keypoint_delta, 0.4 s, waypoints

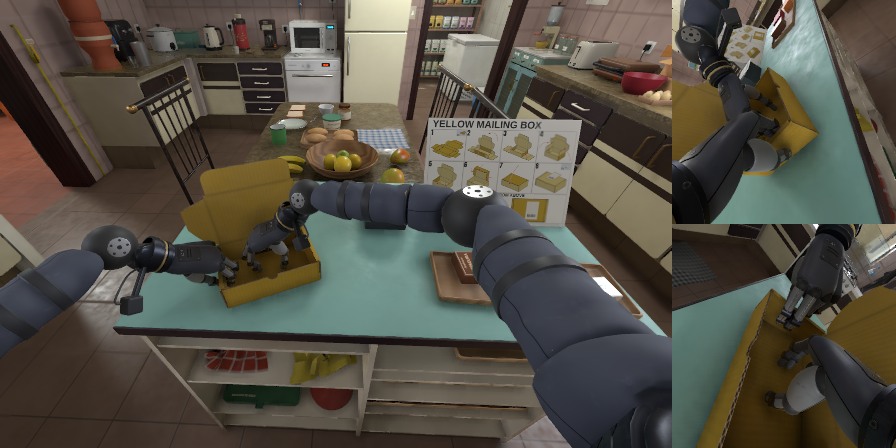R -165 517 464, -2 99 11, -99 0 -15, 44, tips 20 15 125, 23 72 125, 6 77 125, -10 40 66, -21 39 60. L -266 502 397, -1 97 26, -93 8 -35, 5, tips 15 -49 123, 23 -68 125, 7 -68 125, -10 -43 56, -22 -42 51. Base. Head -19 40. Camera 536, 0 64 77, 100 0 0

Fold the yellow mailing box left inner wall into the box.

R511491496502498517493498515t496501499i500504500m500500500r500500500l500500500 L493481499511503505535492515t500514501i500491501m500491500r500500501l500500501 B500500500
